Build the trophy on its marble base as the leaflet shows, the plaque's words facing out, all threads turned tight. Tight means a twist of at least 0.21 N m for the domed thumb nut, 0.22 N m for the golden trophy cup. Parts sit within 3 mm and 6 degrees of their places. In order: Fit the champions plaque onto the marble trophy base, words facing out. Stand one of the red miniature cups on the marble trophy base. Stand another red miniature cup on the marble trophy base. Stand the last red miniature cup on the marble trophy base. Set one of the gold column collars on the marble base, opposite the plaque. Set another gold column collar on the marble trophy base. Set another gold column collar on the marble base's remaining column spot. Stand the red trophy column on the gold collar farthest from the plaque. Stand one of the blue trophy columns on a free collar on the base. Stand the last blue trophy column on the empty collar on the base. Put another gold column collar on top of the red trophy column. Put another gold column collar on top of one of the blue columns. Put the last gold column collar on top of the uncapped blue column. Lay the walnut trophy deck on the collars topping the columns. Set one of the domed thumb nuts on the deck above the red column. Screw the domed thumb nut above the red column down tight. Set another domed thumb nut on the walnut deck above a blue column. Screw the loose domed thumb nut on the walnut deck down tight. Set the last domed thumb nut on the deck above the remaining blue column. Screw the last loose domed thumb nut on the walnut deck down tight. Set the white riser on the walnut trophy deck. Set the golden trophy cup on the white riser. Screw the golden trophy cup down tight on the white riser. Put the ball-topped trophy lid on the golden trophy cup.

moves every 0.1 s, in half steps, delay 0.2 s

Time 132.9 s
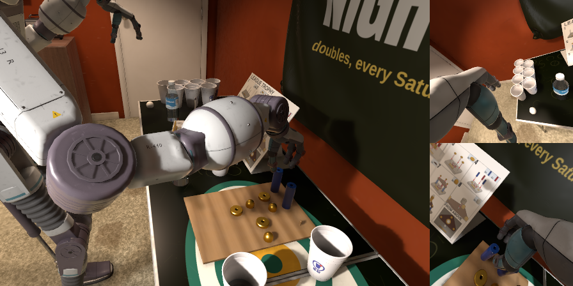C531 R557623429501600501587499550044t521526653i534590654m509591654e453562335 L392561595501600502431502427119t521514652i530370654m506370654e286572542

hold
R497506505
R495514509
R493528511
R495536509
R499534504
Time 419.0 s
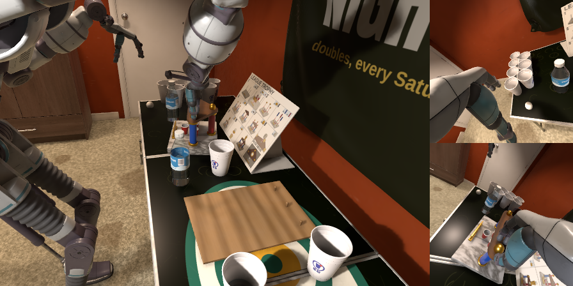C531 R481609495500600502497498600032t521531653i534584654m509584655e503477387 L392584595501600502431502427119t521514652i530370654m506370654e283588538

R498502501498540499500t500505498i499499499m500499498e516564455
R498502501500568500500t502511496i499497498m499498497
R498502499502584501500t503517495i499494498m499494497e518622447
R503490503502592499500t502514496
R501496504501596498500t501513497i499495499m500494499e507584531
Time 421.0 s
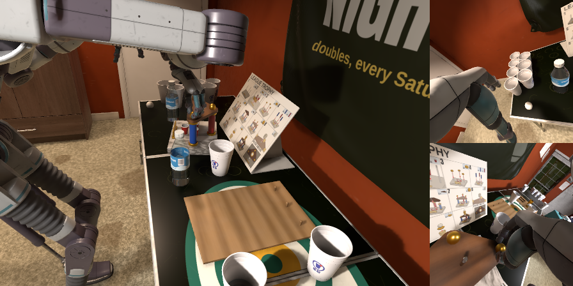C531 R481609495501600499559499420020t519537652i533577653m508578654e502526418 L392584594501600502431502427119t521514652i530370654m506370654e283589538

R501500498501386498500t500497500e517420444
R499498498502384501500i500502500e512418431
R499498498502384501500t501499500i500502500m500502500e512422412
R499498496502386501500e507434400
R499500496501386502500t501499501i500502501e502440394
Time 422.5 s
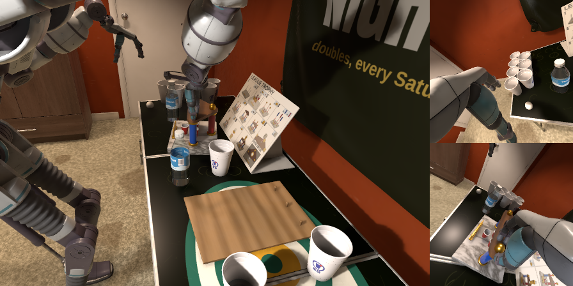C531 R481609494501600502498498600032t521532653i534584655m509585654e503476387 L392584595501600502431502427119t521514652i530370654m506370654e283589538

R498500499499494502500t501506500i500495500m500495500
R498500501500498500500t501509500i500492500m500492500
R499502502500510500500t500505500i500495500
R499502502500540500500t500499500i500495500m500495500e516564453
R498502501500568500500t500502499i500499500m500500499
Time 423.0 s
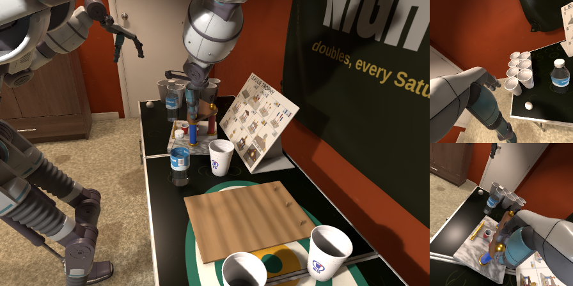C531 R480609494500600501496499600024t521536654i534580655m509580654e502475389 L392584595501600502431502427119t521514652i530370654m506370654e283589538

R498500499502584501500t501510498i500497499m500498499e518620447
R500496500502592499500t502516496i499495498m499494497e512600487
R499498502501598498500t502518495i499492497m499490496
R497504503501602498500e508580565
R498502506499608498500e503568593
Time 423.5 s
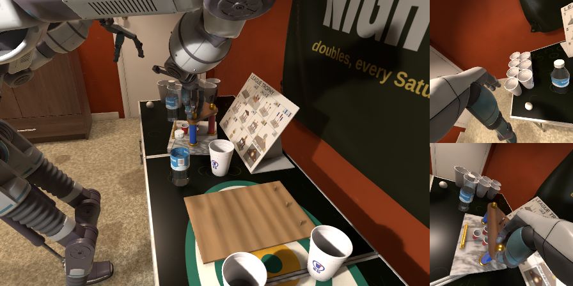C531 R480609494500600501551499586018t521537653i534576654m509577654e506496379 L392583594501600502431502428119t521514652i530370654m506370654e283589538

R498502506499612498500t502517495m500493498e497568606
R500502506499616498500t503517495e492570610
R501502504499616498500e484564608
R501502504496616499500e480568594
R501502504496616499500e480542586
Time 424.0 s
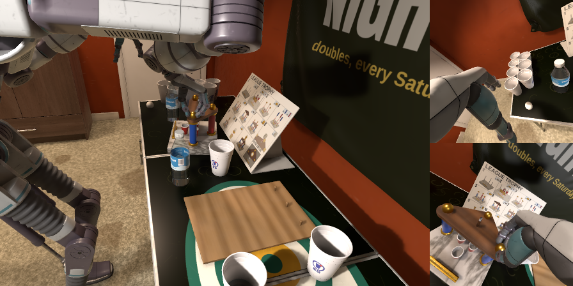C531 R480609494500600501600500506016t519539653i534575654m509576654e507515399 L392584594501600502431502427119t521514652i530370654m506370654e283589538

R501502504498614499500t503514496i499494498e483496585
R500500506498582499500t501506499i499497499m500497499
R501500504498540499500t500499500i499500500m499500500e490538514
Ri500501500m500500499
R500502500500496500500t501498500m500500499e499504502
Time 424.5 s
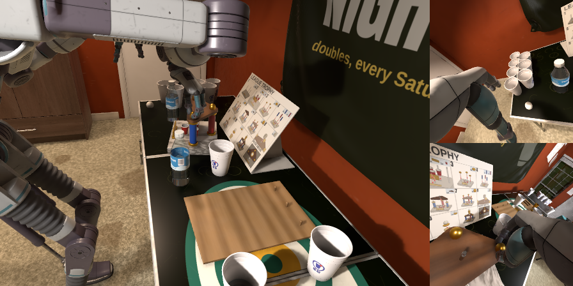C531 R480609495501600500562499422016t519539653i534575654m509577654e503522418 L392584595501600502431502427119t521514652i530370654m506370654e283589538

R498502501500458500500t501499500i500501500e507460498
R498500501500414500500t500498500i500502500m500502500
R500498500500390500500t500494500i500506500m500506500e515420458
R499500498500386500500t501495500i500507500m501506500e514420446
R499498498502386501500t502496500m501506500e516418425
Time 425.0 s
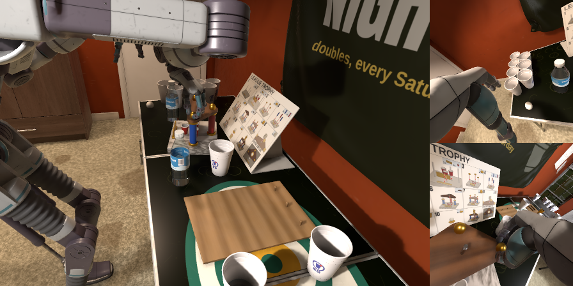C531 R480609495501600499580499440021t519537653i534578654m508580654e503520416 L392584595501600502431502427119t521514652i530370654m506370654e283589538

R499500496502384501500m501502500e513428408
R501498496502384501500m500499500e508432398
R501496496502386501500e503436394
R501498496503390503500e495442405
R501498496503396503500e491438424
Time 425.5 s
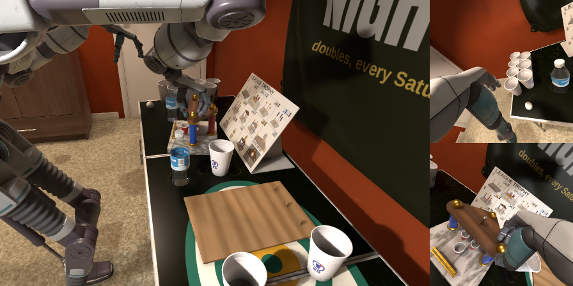C531 R480610495502600499592498540033t521532653i534584654m509586654e507500398 L392584595501600502431502427119t521514652i530370654m506370654e283589538

R502498499503400503500
R502502499501404504500e486432490
R504498499501414504500e485430516
R506496502501448504500
R505498504501482502500
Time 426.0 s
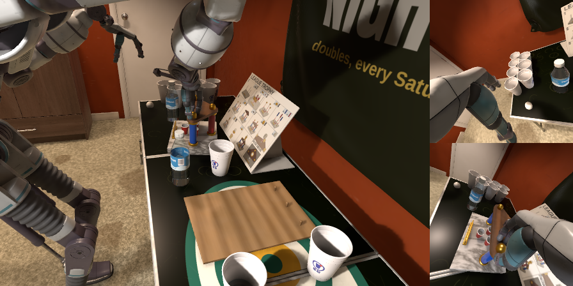C531 R480610494502600501521499598033t521531653i534584654m509585654e504482385 L392584594501600502431502427119t521514652i530370654m506370654e283589538

hold
hold
hold
Ri500501500m500501500
R500500500500496500500t500503500i500498500m500497500
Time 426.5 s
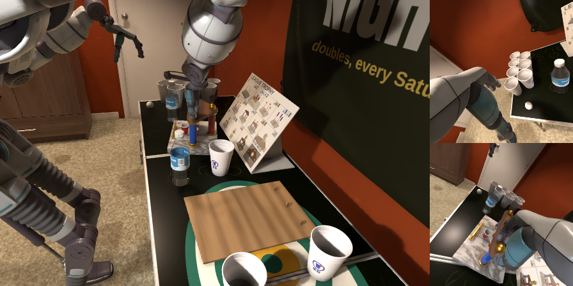C531 R480609494500600501498499600032t521531653i534584654m509585654e503476388 L392584595501600502431502427119t521514652i530370654m506370654e283589538

R501500498500494500500t500506500i500494500m500494500
R501500498500500500500t500510500i500491500m500490500
R500500500499510502500t500501500i500499500m500501500
R498502501499538502500t501503499i499501500m500500499e514560452
R498502501500568500500t502509497i499499499m500498498e521600437
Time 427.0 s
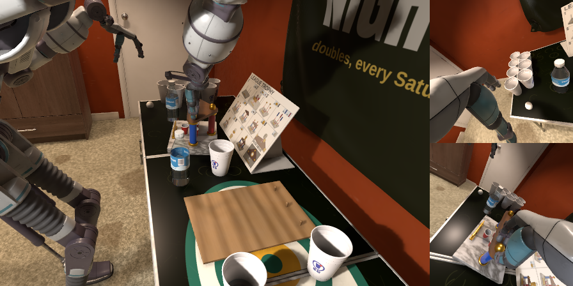C531 R481609494500600501496499600023t521536653i534580654m509579654e503475388 L392584595501600502431502427119t521514652i530370654m506370654e283589538

R498500499501586498500t502517495i499494498m500493497
R499500502501592498500m500494498e517604486
R501494504501596498500i499495499m499493498e509584526
R500498506501602498500t502513497e506572562
R500498506501608498500e503566589
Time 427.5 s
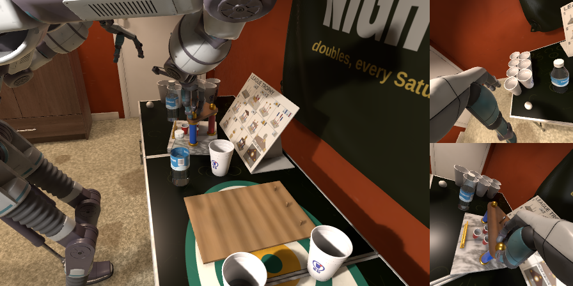C531 R480610494500600501552500586018t521540652i534578653m509578653e507497379 L392583594501600502431502428119t521514652i530370654m506370654e283589538

R501498504499612498500t502515496e498568604
R501498504499614498500i500495499m500495499e490572610
R501498504497616497500t503516496e486560609
R503498505497616497500e481562597
R503500505496616499500m500494498e480542588
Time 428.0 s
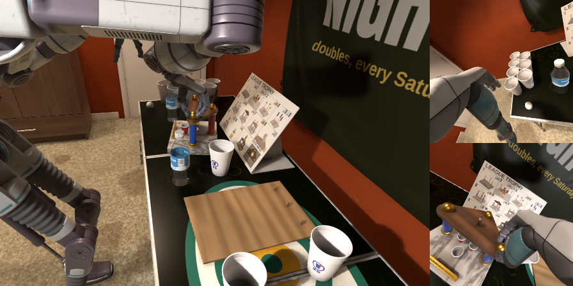C531 R480610494500600501600500506017t520539652i533577654m508577653e507516399 L392584594501600502431502427119t521514652i530370654m506370654e283589538

R503500503496614499500t503513496m500494498e481494584
R503498505496582499500t501505498i499498499m500498499
R503498503498542499500t500499500i500501500m500501500e492536512
R502500501500512500500
R502500499500494500500t501498500m500499499
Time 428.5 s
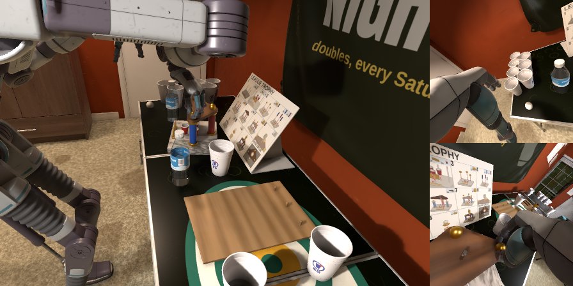C531 R480609495501600499562499422017t520540652i534577654m508578654e502522419 L392584595501600502431502427119t521514652i530370654m506370654e283589538

R500498500499456498500i500501500m500501500e506460495
R498502499498416499500t500498500i500503500m500502500e512432481
R498498499500390500500t500495500i500505500m500506500
R499500498500384500500t501493500i500505500m501506500e518420441
R499498496502384501500t501495501i500504501m501504501e517416424
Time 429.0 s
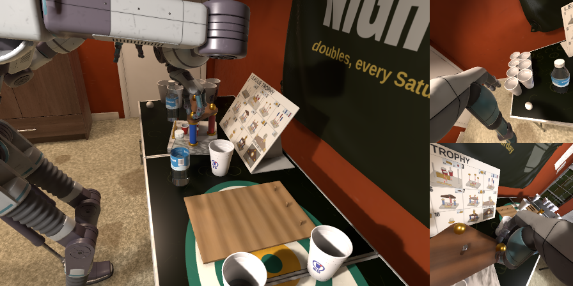C531 R481609495501600499580498440022t520537652i534579654m508580654e503520416 L392584595501600502431502427119t521514652i530370654m506370654e283589538

R499498496502386501500t501498501e512422410
R499498496502386501500e508432398
R501498496501384502500e501438394
R501500496501388502500e498438403
R503498497503396503500e493434427
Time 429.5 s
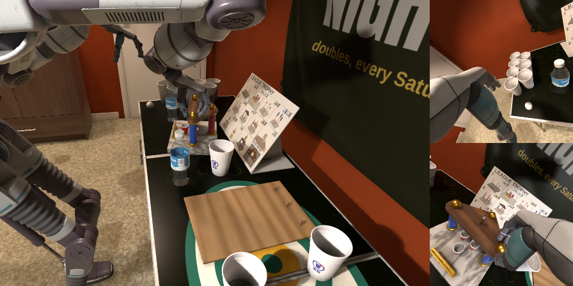C531 R480609495502600499592498539033t521531653i534584655m509585655e507500398 L392584595501600502431502427119t521514652i530370654m506370654e283589538

R501500498503400505500
R502496501501402504500e485430487
R502498499501412502500e484434518
R504498501503448503500
hold
